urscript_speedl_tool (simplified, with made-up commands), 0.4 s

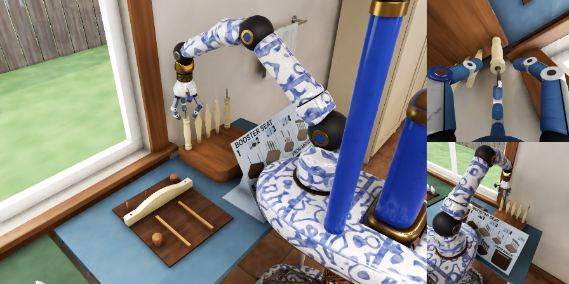R -127 636 1168, -5 100 7, -96 -7 26, 55, tips 0 -36 147, 30 18 146, -31 17 147. Base. Camera 867, -2 55 83, 100 3 0

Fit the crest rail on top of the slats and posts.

speedl(in_tool([0.098, 0.045, -0.101, 0.05, 0.01, 0.26]), a=5)
rq_move(156)
set_thumb([0.000, 0.000, 0.000])
set_index([0.000, 0.000, 0.000])
set_middle([0.000, 0.000, 0.000])
set_base([0.000, 0.000, 0.000])
